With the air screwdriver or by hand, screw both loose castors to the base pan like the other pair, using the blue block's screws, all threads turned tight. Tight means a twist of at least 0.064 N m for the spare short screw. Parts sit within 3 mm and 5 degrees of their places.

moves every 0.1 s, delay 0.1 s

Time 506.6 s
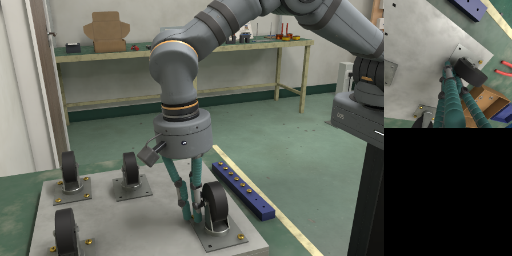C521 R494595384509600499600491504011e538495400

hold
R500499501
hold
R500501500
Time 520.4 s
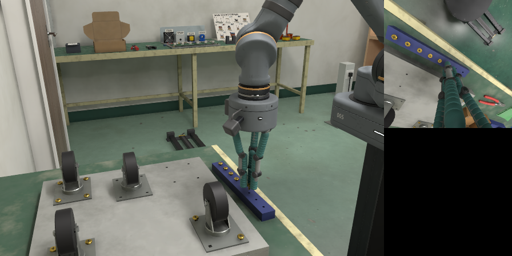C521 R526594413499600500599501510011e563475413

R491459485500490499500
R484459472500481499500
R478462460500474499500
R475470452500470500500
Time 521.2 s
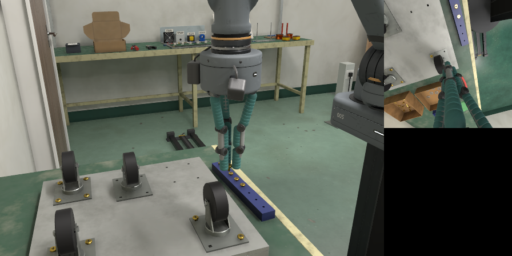C521 R509568382500600501570499571011e563474403

R477509457498473500500
R484517469498481501500
R490527482499488501500
R495533492499494501500
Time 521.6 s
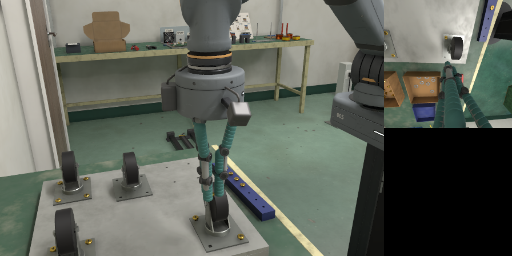C521 R501574367500600501542499591011e551483394

R498536497
R500532499
R500525500
R500515500
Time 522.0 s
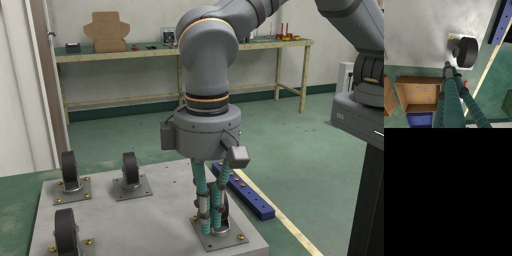C521 R500588365500600500539500592011e548489391

R500508500
R500504500
hold
hold
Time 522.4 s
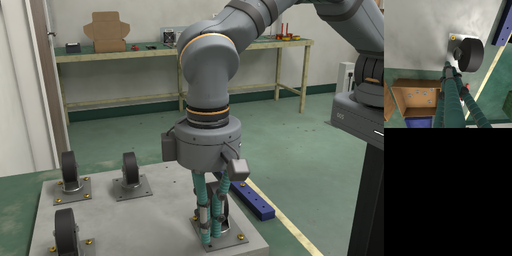C521 R500591365500600500539500592011e547490390

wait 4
R501503501
R502506501
R502506500
R501505500
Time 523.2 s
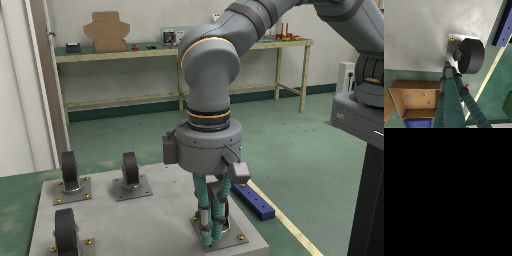C521 R501593366500600500539500592011e547491390

R501504500
R500503500
R500502500
R499501500
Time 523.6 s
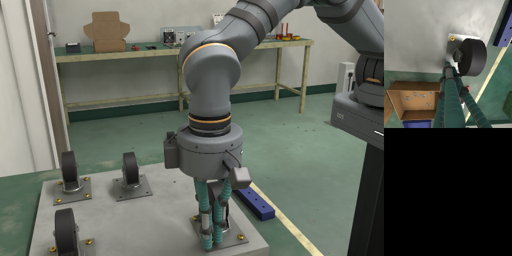C521 R501595366500600500539500592011e546491390

hold
R500501500
R500502500
R500502500e502504498
R500502500
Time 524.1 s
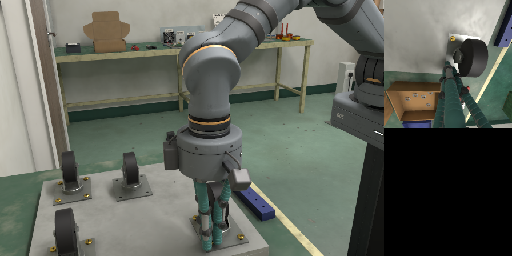C521 R501595366500600500539500592011e546492389

R500503500
hold
hold
R500501500
R500499500
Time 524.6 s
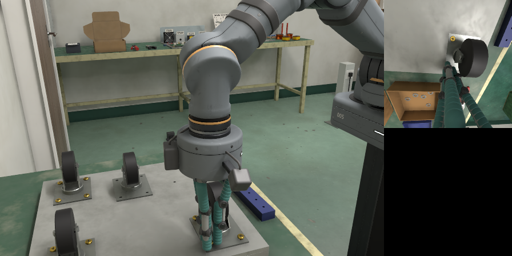C521 R501595366499600500539500592011e547492389

hold
R500499500
hold
hold
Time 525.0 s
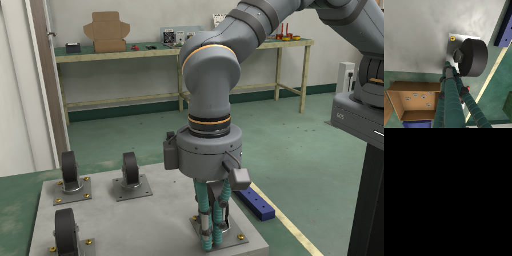C521 R501595365500600500539500592011e547492389

R500502500
hold
R500502500
R500502500
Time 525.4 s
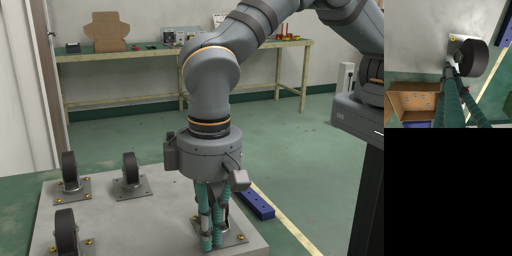C521 R501595365500600500539500592011e547493389

hold
hold
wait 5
R499501501500500500510
R499501501500500500505
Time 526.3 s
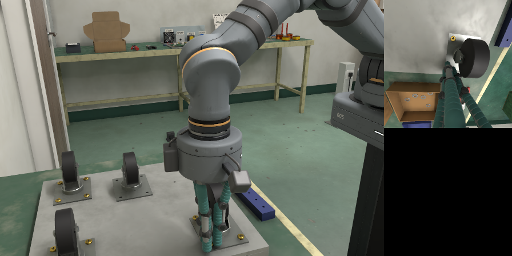C521 R501596365500600500539500592011e547493389

hold
hold
R501498499
R501496499
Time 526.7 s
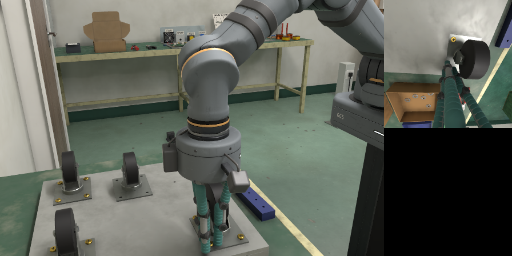C521 R500596366500600500539500592016e546493389

R500488500
R500477500
R500467501500500500504
R501461501
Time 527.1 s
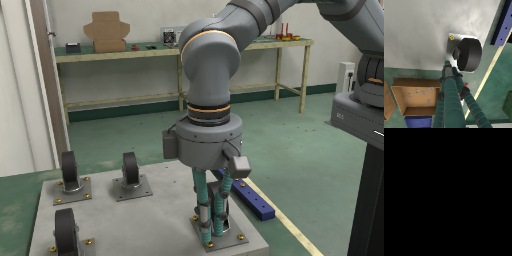C521 R501589366500600500539500592016e548490390

R503458507500498499500
R507459518500495499500
R512465530500492500500
R517475543501490500500
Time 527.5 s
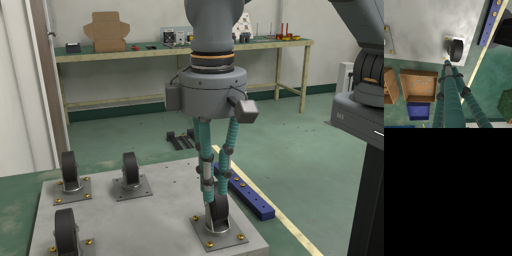C521 R503571371499600499534501594020e553481395

R520486550501488499500
R522495553501487499500
R522500555501486499500
R522502555501486499500
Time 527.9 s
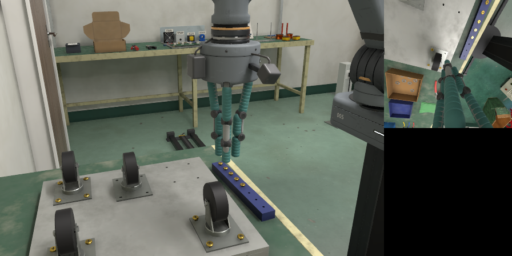C521 R510565389499600499519501598020e564471407

R522507553501487499500
R521516550501488499500
R517525541501490499500
R511533528501493499500
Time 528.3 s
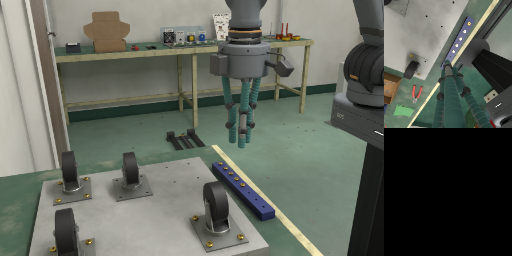C521 R521570414499600499498501600020e572466418

R506538515501496499500
R503539506
R501534501
R501528500
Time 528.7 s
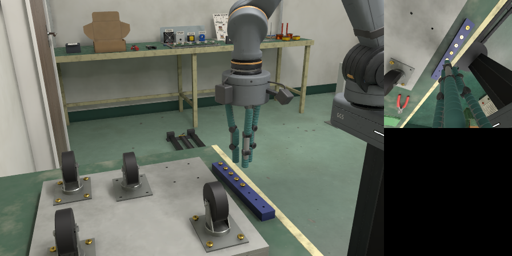C521 R523586420500600500492500600020e564468421

R501520500
R500511500
R500505500
hold
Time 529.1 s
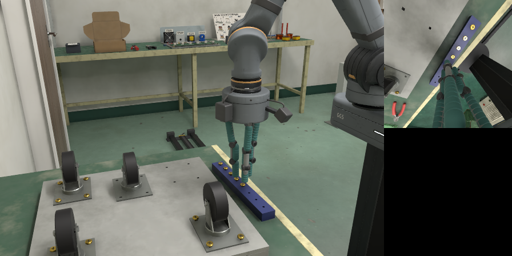C521 R523594420500600500492500600020e557472420

hold
hold
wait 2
R500505500500499500500e498504498
R500509500e495506498
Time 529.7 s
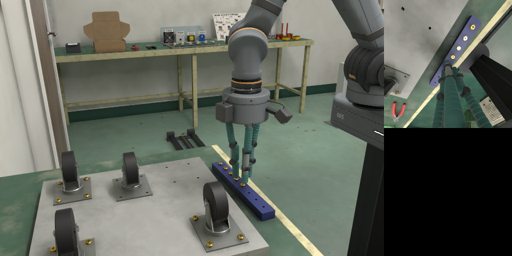C521 R523594420500600500492500600020e557472420

R500510499500499500500e493506499
R499508499500499500500e494505499
R499506500500499500500
R500504500
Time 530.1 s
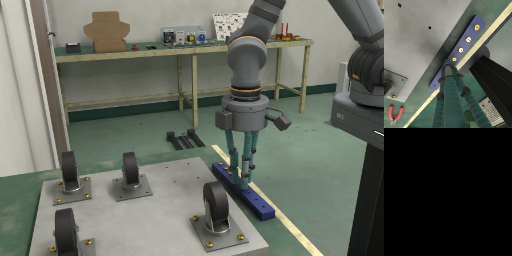C521 R523598420500600500491500600020e554474419

hold
hold
R500500500500500500480
hold
hold
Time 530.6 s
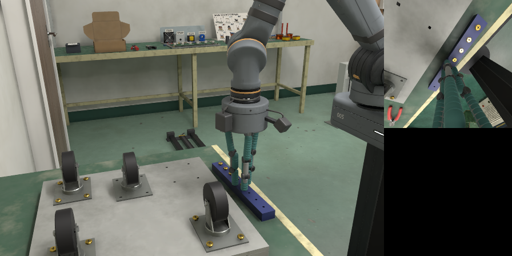C521 R523599420500600500490500600020e554475419

hold
hold
hold
hold
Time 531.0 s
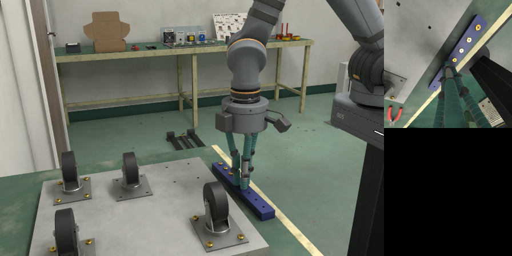C521 R523599420500600500490500600011e554475419

hold
hold
hold
R500497500
R500492500
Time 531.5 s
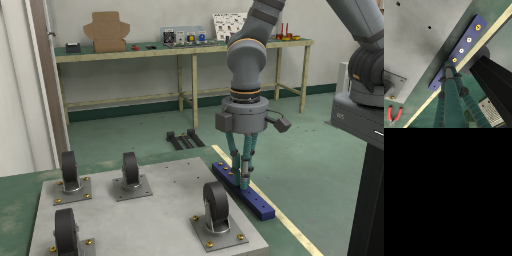C521 R523599420500600500490500600011e554475419

R500486499
R499482496
R495485488499500501500
R490491479499501501500
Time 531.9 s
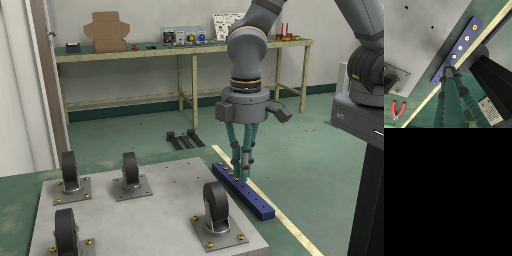C521 R523594419500600500490500600011e558472419

R485495466498502502500
R482497457498503503500
R481497454497503503500
R481497455497502503500
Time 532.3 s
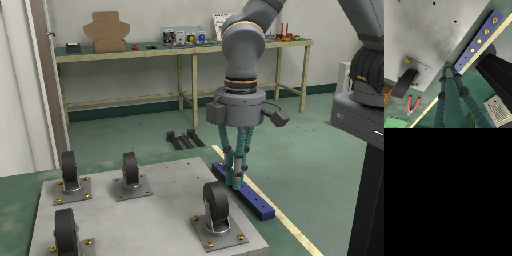C521 R516590403497600498494502600011e558473413

R484500465497502503500
R489503476
R494503487
R497503495499500501500
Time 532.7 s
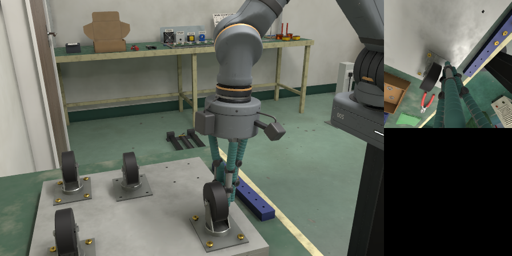C521 R510591389494600495496504600011e556476405

hold
hold
hold
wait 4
R500504501
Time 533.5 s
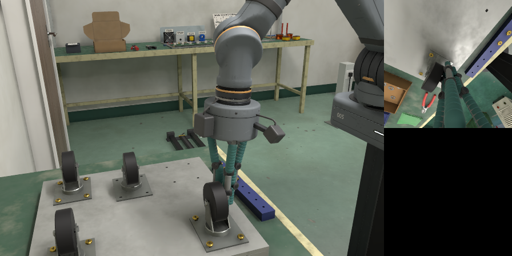C521 R509591389493600495496505600011e555477405

R501507502
R501507502
R500505500
R500504500
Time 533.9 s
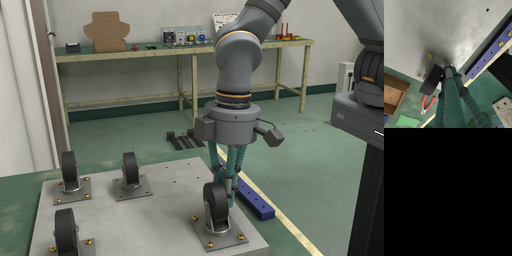C521 R509593389493600495496505600011e554478405

R500504500
hold
R500502500
R500503500
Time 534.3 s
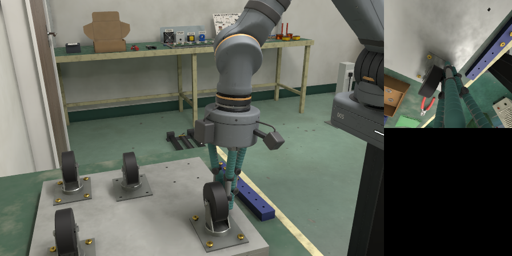C521 R509594389493600494496505600011e554478404

hold
R499504499
R499505499
R499506499
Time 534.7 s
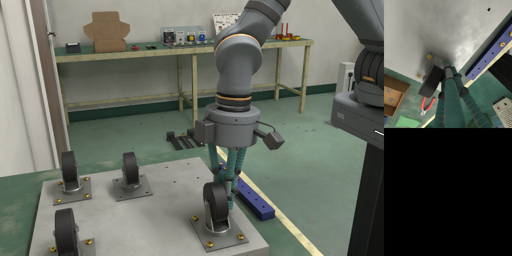C521 R509594389493600495496505600011e554478404

R499507499
hold
hold
R500503500
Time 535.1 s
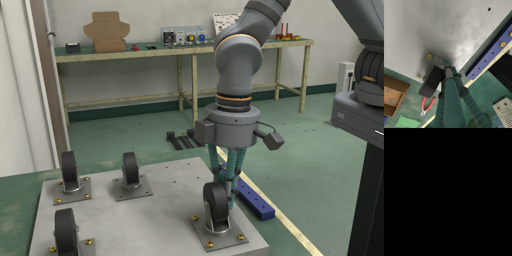C521 R509595389493600495496505600010e553478404

R500500500
R500499500
hold
hold
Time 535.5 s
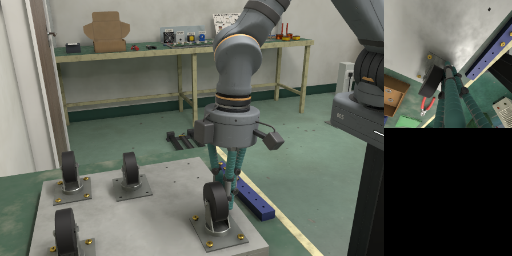C521 R509594389493600495496505600010e554478404

hold
R500501500
R500502500
R500502500
R500502500
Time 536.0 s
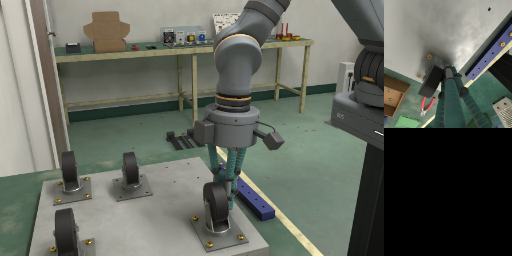C521 R509595389493600495496505600010e554478404

hold
hold
R500504500
hold
R500505500
R500506500
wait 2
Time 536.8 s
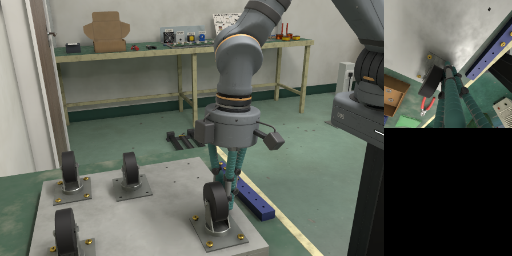C521 R509595389493600494496505600010e554478404

R500503500
R500500500
R500499500
hold
hold
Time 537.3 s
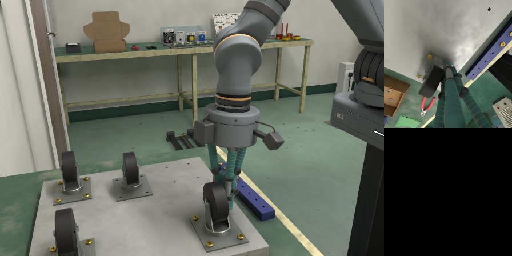C521 R509594389493600495496505600010e554478404

hold
R500501500
R500502500
R500502500
R500502500
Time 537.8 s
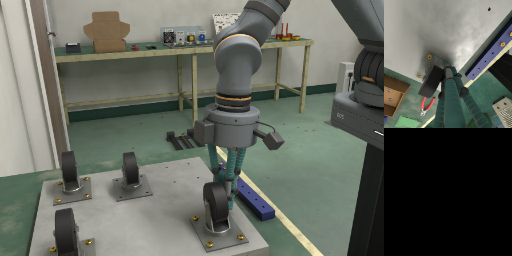C521 R509595389493600495496505600010e554478404

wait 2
R500503500
R500505500
hold
R500506500
hold
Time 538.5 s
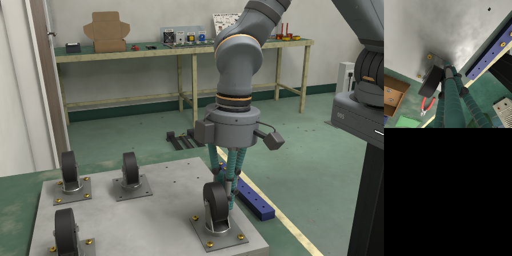C521 R509595389493600494496505600010e554478404

hold
R500503500
R500500500
R500499500
R501498500
R501499500
